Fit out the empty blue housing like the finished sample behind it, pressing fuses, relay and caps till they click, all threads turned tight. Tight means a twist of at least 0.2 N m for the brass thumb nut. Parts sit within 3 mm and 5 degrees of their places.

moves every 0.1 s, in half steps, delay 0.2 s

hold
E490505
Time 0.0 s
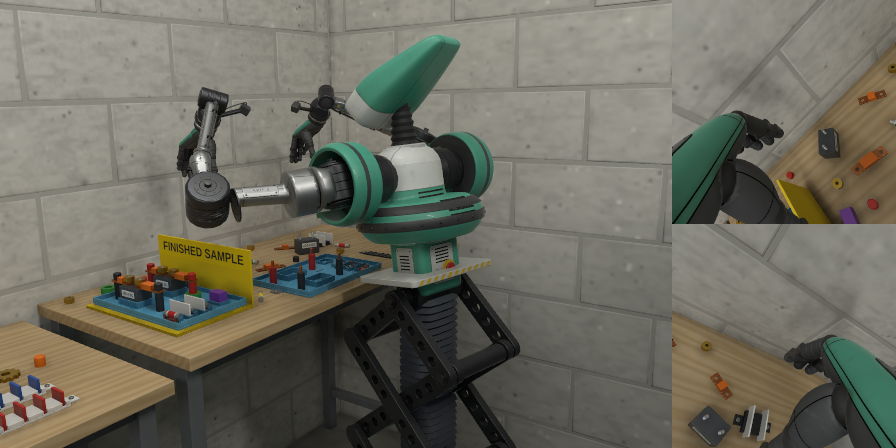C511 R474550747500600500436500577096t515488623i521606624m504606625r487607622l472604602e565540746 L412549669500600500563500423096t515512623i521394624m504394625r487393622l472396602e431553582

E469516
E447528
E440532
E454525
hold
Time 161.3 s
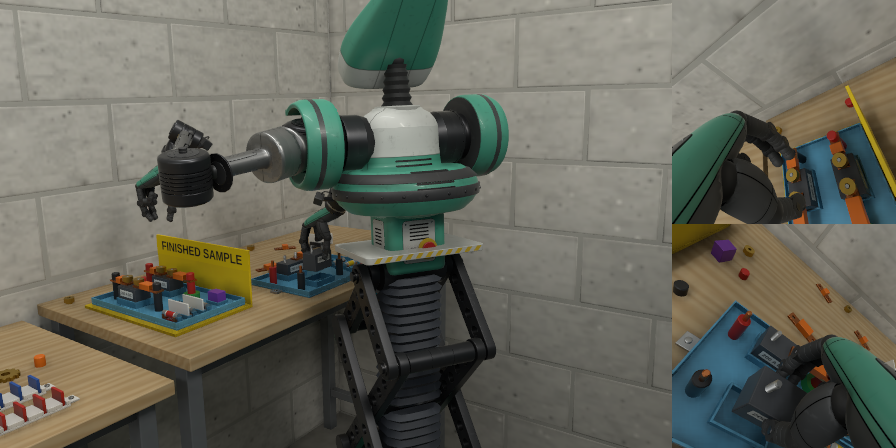C511 R486606657500600499421500561038t515520624i524573626m507573625r489542556l478542551e577559693 L392569629500600500592500460036t515479625i523428626m507428626r490460566l478461559e432535536

hold
Rt505538486r500501500
hold
R503500499500502500500
R503502499
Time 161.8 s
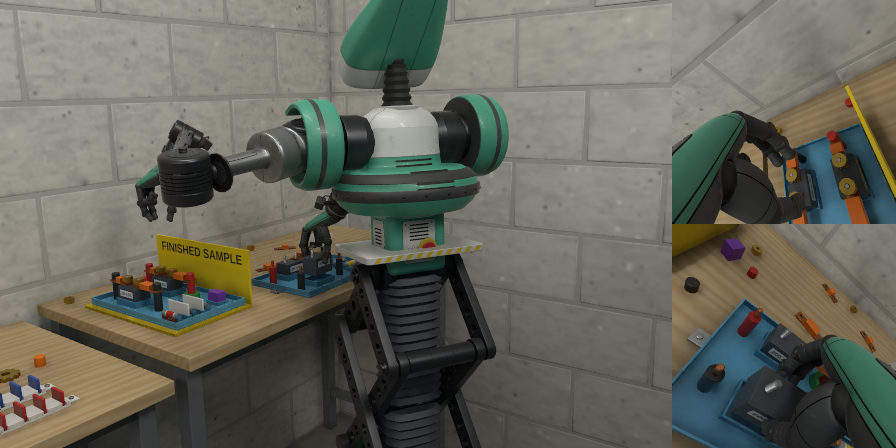C511 R486606657500600499420500560038t516520624i524573626m507573625r490543556l478542551e576560693 L392569629500600500592500460036t515479625i523428626m507428626r490460566l478461559e432535536

R503506497502502501500
R501506498
R501504498
R500504500
R502504501
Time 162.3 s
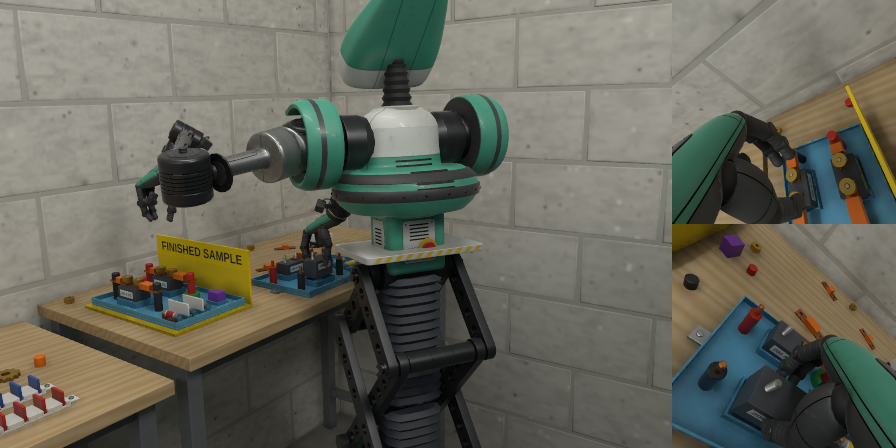C511 R486608657499600500421500562038t516520624i524573626m507573625r490543556l478542551e576560692 L392569629500600500592500460036t515479625i523428626m507428626r490460566l478461559e432535536

R502504501
R501504498
R501506498
R500506500
R500508500
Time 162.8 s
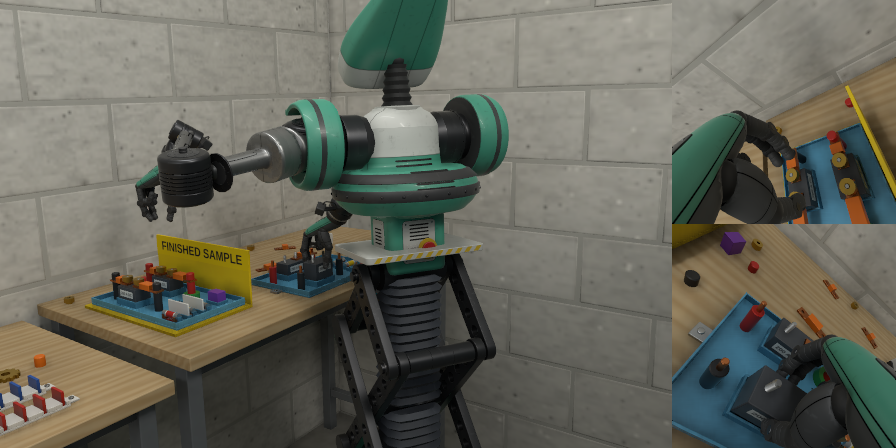C511 R486610657499600500421499562038t516521624i524573626m507573625r490543556l478542551e577561692 L392569629500600500592500460036t515479625i523428626m507428626r490460566l478461559e432535536

R501512498
R500510500
R500508500
R500508500
hold
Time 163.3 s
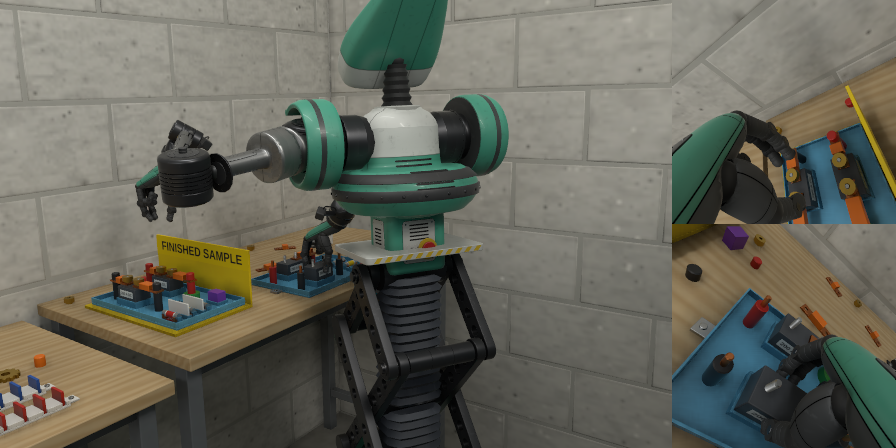C511 R486613657499600500421500562038t516520624i524573626m507573625r490543556l478542551e577562691 L392569629500600500592500460036t515479625i523428626m507428626r490460566l478461559e432535536

hold
hold
R500502500
R500504500
R500498500
hold
R500498500
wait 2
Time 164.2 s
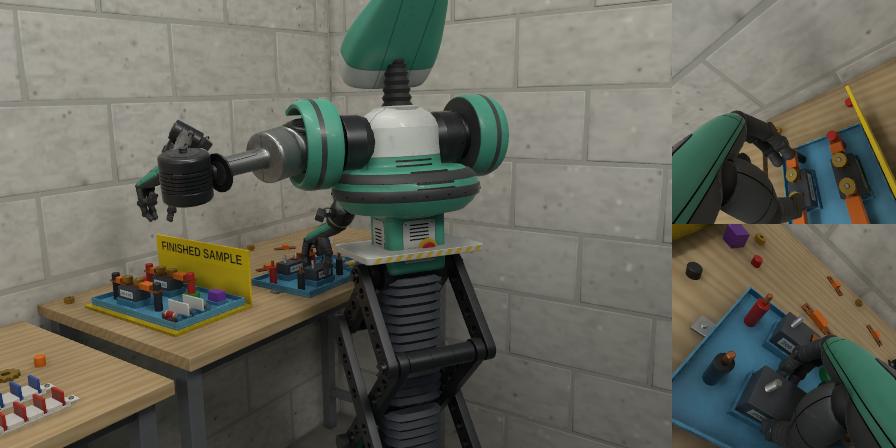C511 R486613657499600500421500562038t516520624i524573626m506573625r490543556l478542551e577562691 L392569629500600500592500460036t515479625i523428626m507428626r490460566l478461559e432535536

hold
R500500500t503534488i497481495m499484495
Rt501516496i499491498m500492498
Rt500499500i501500500m501500500
Ri501501500m500501500
Rt500499500i500502500m500502500
Rt500499500i500502500m499502500
Rt500497500i500504500m500504500
Rt500491500i500508500m500509500r500498503l500498504
Rt499493500i499506500m500507500r500499503l500499503
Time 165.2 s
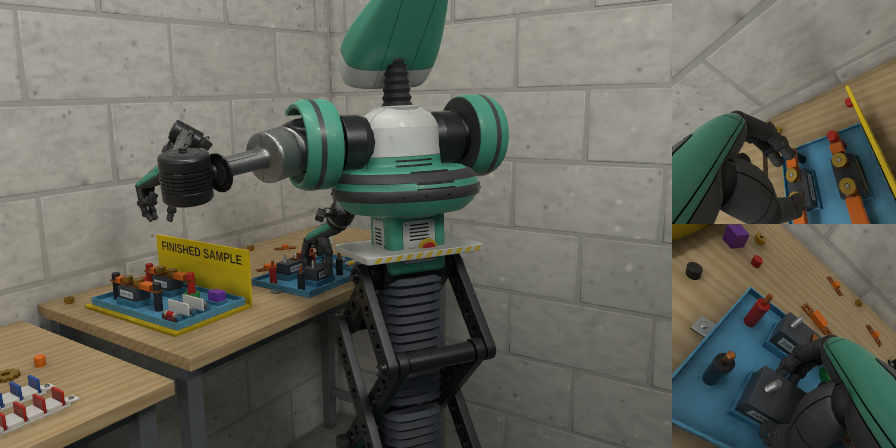C511 R486613657499600500421500562045t516517624i525576626m506577625r490543556l478542551e577562691 L392569629500600500592500460036t515479625i523428626m507428626r490460566l478461559e432535536

Rt499497500m500503500r500498507l501498505
Rr500500504
Rr500500504l501500502
Rr500500502l500500502
Rr500500502
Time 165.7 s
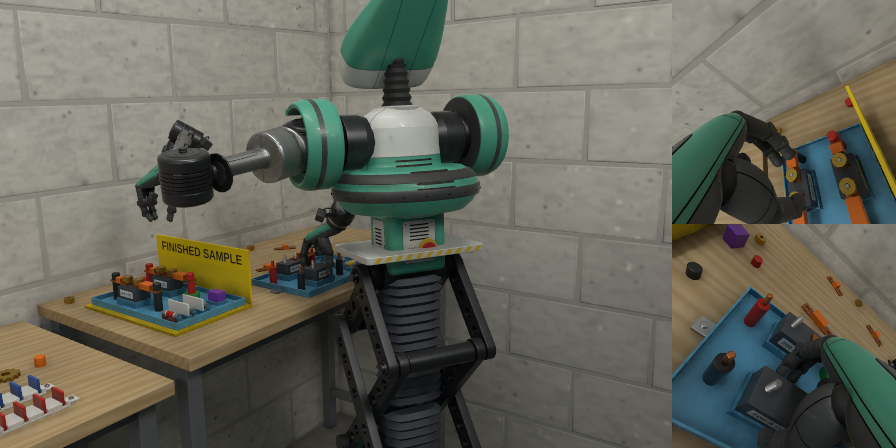C511 R486613657499600500421500562057t515511625i524582626m507583625r490541564l478539557e577562691 L392569629500600500592500460036t515479625i523428626m507428626r490460566l478461559e432535536

R500498500r500500502l500500502
R500492500
R501486498r500499501l501500501
R501476498l501500501
R500468500
R496462505500502500500
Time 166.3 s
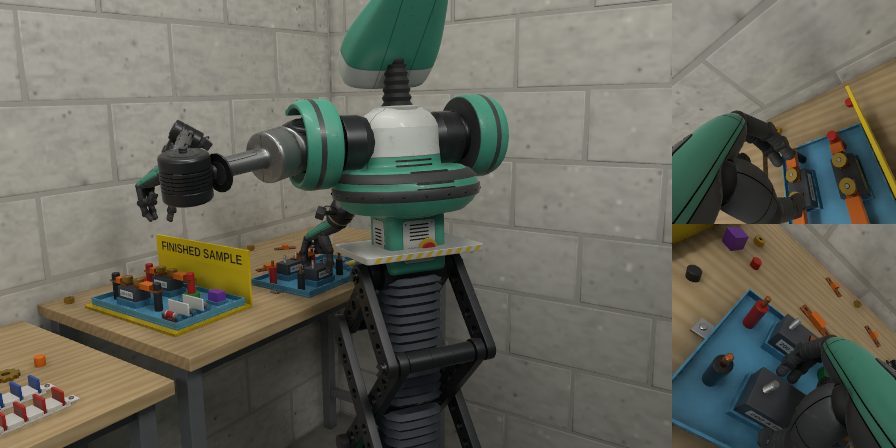C511 R486610657499600500421499562056t515511625i524582626m507583625r490540566l479539559e577561692 L392569629500600500592500460036t515479625i523428626m507428626r490460566l478461559e432535536

R492458510500504500500
R476460529500508500500
R457466554500512500500
R441476573500516500500e470486501
R433486583500518500500e463490496
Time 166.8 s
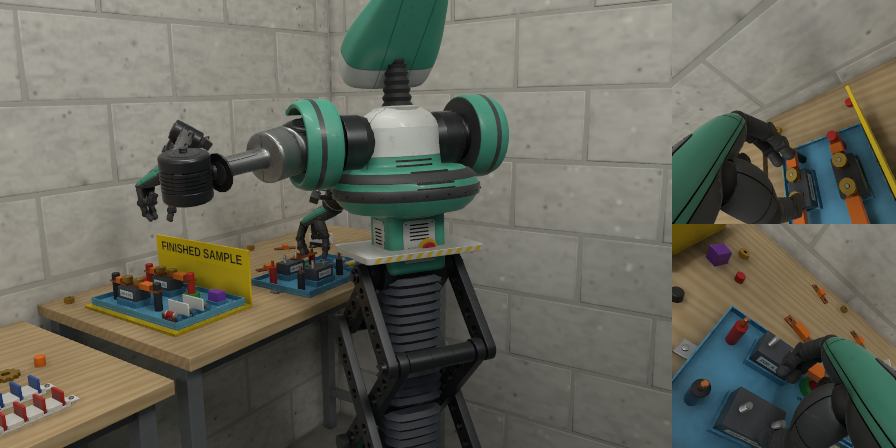C511 R480600665499600500426499567056t515511625i524582626m507583625r490540566l479539559e573557693 L393569629500600500592500460036t515479625i523428626m507428626r490460566l478461559e432535536

R430496584500518500500e458492492
R430506584502518501500e455492489
R433522583501518503500e454496486
R436538580501518503500e451486487
R443550572502516501500e450486485
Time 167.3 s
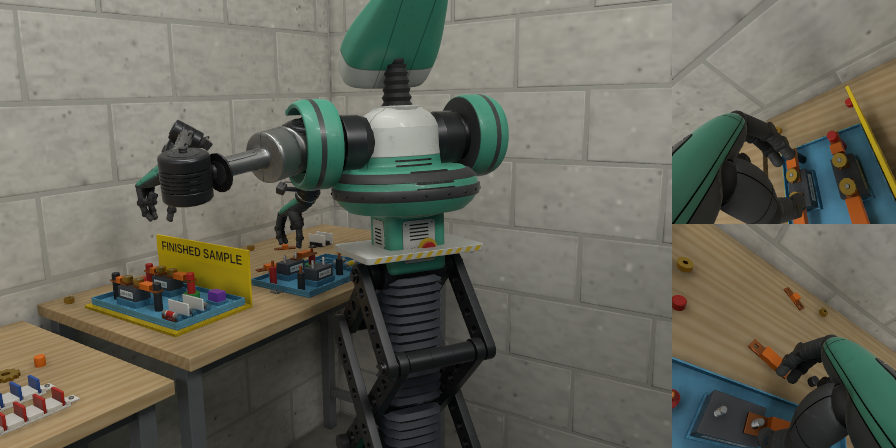C511 R461602687500600499438500578056t515511625i524582626m507583625r490540566l479539559e562554691 L392569629500600500592500460036t515479625i523428626m507428626r490460566l478461559e432535536

R452552563502514501500
R463546550502510501500
R473536535501508503500
R484522518
R495510507
